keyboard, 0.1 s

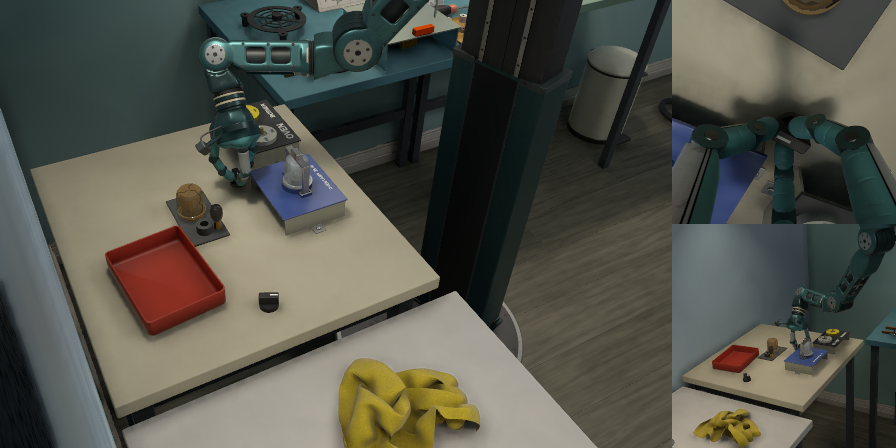R -170 860 1103, 0 100 0, -45 0 89, 12, tips 0 -14 151, 12 7 152, -13 8 151. Base. Camera 896, 2 67 75, 100 -4 0

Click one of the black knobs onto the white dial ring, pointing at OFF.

> a3 r9 w2 e2 x12
